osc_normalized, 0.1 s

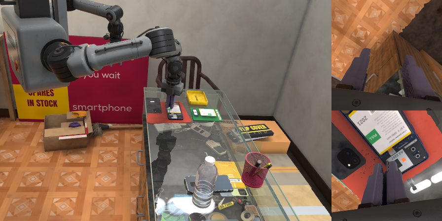R 528 -241 1019, 0 0 -100, 59 -81 0, 9. L 472 250 1061, 0 0 -100, 100 0 0, 50. Base. Camera -260 -1246 1723, 52 69 -50, 82 -56 9

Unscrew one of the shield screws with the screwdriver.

[0.000, 0.000, 0.000, -0.006, 0.009, 0.355, 1.00, 0.000, 0.000, 0.000, 0.000, 0.000, 0.000, -0.07, 0.000, 0.000, 0.000]
